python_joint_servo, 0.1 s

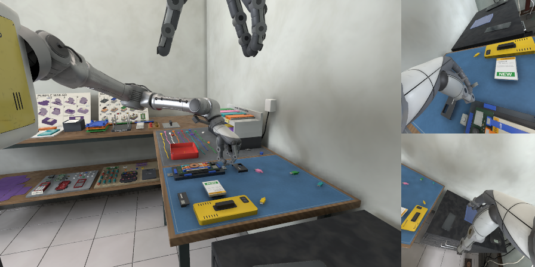R joints 94 53 -54 116 -104 101 -100, 514 -68 409, 0 0 -100, 100 0 0, 104, tips 9 -10 133, 25 112 135, 7 113 135, -11 113 131. L joints 28 64 -36 104 80 -50 -8, 615 340 54, -6 -13 -99, -76 65 -4, 0, tips 18 -42 123, 19 -59 125, 7 -47 72, -11 -45 63. Torso joints 742. Base. Camera 491 -381 364, 4 97 -25, 100 -4 -2
right.servo_j([1.649, 0.917, -0.937, 2.023, -1.824, 1.770, -1.752])
right.gripper.move(0.104)
right.move_thumb(0.009, -0.010, 0.133)
right.move_index(0.025, 0.112, 0.135)
right.move_middle(0.007, 0.113, 0.135)
right.move_ring(-0.011, 0.113, 0.131)
left.servo_j([0.483, 1.121, -0.630, 1.810, 1.401, -0.869, -0.136])
left.gripper.move(0.000)
left.move_thumb(0.018, -0.042, 0.123)
left.move_index(0.019, -0.059, 0.125)
left.move_middle(0.007, -0.047, 0.072)
left.move_ring(-0.011, -0.045, 0.063)
torso.move(0.742)
base.move(0.000, 0.000, 0.000)

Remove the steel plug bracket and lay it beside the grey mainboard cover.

left.servo_j([0.569, 1.076, -0.645, 1.702, 1.562, -0.964, -0.392])
left.move_thumb(0.019, -0.047, 0.121)
left.move_index(0.020, -0.055, 0.122)
left.move_middle(0.007, -0.048, 0.072)
